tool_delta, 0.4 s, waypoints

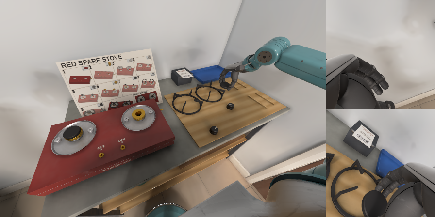R 328 321 489, 0 100 1, -15 -1 99, 47, tips 15 15 124, 24 77 125, 6 78 125. L -651 269 122, 0 100 0, 65 0 -76, 22, tips 15 -28 124, 23 -65 125, 7 -65 125. Base. Head -23 46. Camera 1276, 0 72 70, 100 0 0

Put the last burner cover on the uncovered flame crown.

R647465477500500500486t500514498i499493499m500492498 L500500500500500500499t500500500i500500500m500500500 B500500500 E501500
